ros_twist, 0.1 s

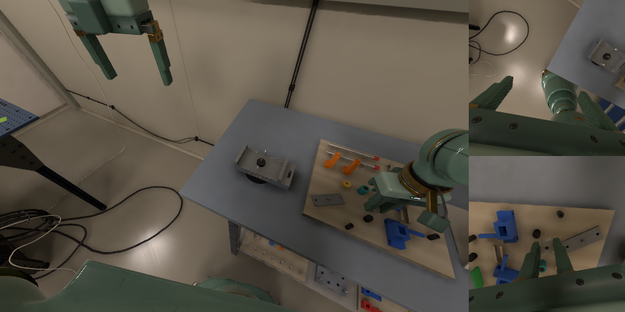R 391 -306 99, 0 -1 -100, -2 100 -1, 23. L 444 259 358, 0 0 -100, 0 -100 0, 110. Base. Camera 162 14 514, 61 12 -78, 19 -98 0

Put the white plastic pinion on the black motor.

right_twist: {linear: {x: 0.089, y: 0.213, z: 0.020}, angular: {x: 0.00, y: 0.00, z: 0.00}}
right_gripper: {position: 0.000}
left_twist: {linear: {x: 0.000, y: 0.000, z: 0.000}, angular: {x: 0.00, y: 0.00, z: 0.00}}
left_gripper: {position: 0.110}
cmd_vel: {linear: {x: 0.000, y: 0.000}, angular: {z: 0.00}}
